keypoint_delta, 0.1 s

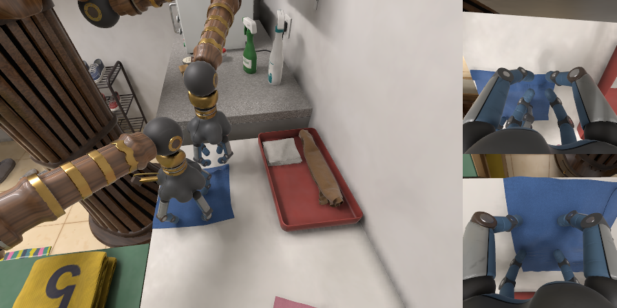R -157 580 330, 0 100 0, 64 0 77, 100, tips 0 -60 178, 60 0 179, 1 60 179, -60 0 179. L -88 536 489, 0 100 2, 59 -1 81, 40, tips 0 30 179, 30 0 179, 0 -30 179, -29 0 179. Base. Camera 1419, -4 74 68, 100 5 0

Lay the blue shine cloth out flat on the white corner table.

R501506500493498497499501504t500500500i501501500m501501500r500500501 L503500499497499513502502499t500500500i500500500m500500500r500500500 B500500500
